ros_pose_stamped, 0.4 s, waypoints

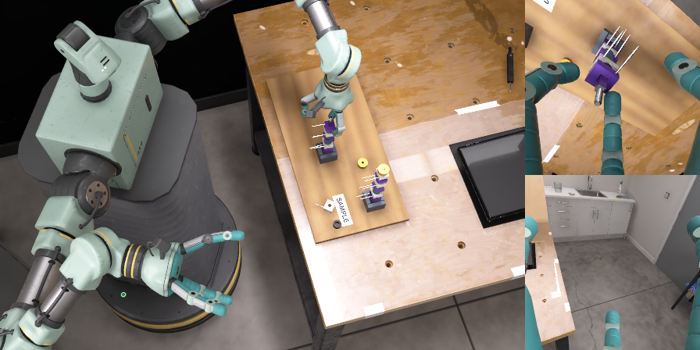R 420 -372 563, 100 3 -7, 0 -94 -35, 142, tips 0 -82 147, 71 41 147, -71 41 147. L 516 193 203, -3 -7 -100, -100 -2 3, 60, tips 0 62 147, 38 -22 147, -7 -4 147. Camera 583 -677 1749, -12 40 -91, 97 23 -2
right_pose: {position: {x: 0.4195, y: -0.3722, z: 0.5627}, orientation: {x: -0.722, y: 0.118, z: -0.669, w: 0.130}}
right_gripper: {position: 0.1421}
right_thumb: {thumb_x: 0.0000, thumb_y: -0.0818, thumb_z: 0.1467}
right_index: {index_x: 0.0707, index_y: 0.0408, index_z: 0.1467}
right_middle: {middle_x: -0.0707, middle_y: 0.0408, middle_z: 0.1467}
left_pose: {position: {x: 0.5160, y: 0.1929, z: 0.2027}, orientation: {x: 0.715, y: -0.698, z: 0.014, w: 0.033}}
left_gripper: {position: 0.0598}
left_thumb: {thumb_x: 0.0000, thumb_y: 0.0619, thumb_z: 0.1467}
left_index: {index_x: 0.0376, index_y: -0.0220, index_z: 0.1468}
left_middle: {middle_x: -0.0072, middle_y: -0.0041, middle_z: 0.1468}

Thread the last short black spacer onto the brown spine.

right_pose: {position: {x: 0.4197, y: -0.3720, z: 0.5627}, orientation: {x: -0.722, y: 0.118, z: -0.669, w: 0.129}}
left_pose: {position: {x: 0.5494, y: 0.1771, z: 0.2018}, orientation: {x: 0.327, y: -0.941, z: 0.067, w: -0.055}}
left_gripper: {position: 0.0599}
left_thumb: {thumb_x: 0.0000, thumb_y: 0.0617, thumb_z: 0.1461}
left_index: {index_x: 0.0380, index_y: -0.0222, index_z: 0.1465}
left_middle: {middle_x: -0.0070, middle_y: -0.0045, middle_z: 0.1467}
